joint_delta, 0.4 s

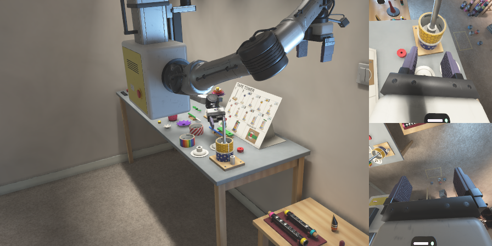R joints 162 72 -136 103 114 -109 27, 387 -473 607, 0 0 -100, 0 -100 0, 94. L joints 40 53 -74 101 125 -54 86, 380 155 149, -26 -85 -46, -96 30 0, 54. Torso joints 496. Base. Camera -429 -1286 834, 36 85 -37, 91 -41 -7

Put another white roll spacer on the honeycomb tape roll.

R500500500499500499499500 L486501521364554394373492 B500500500
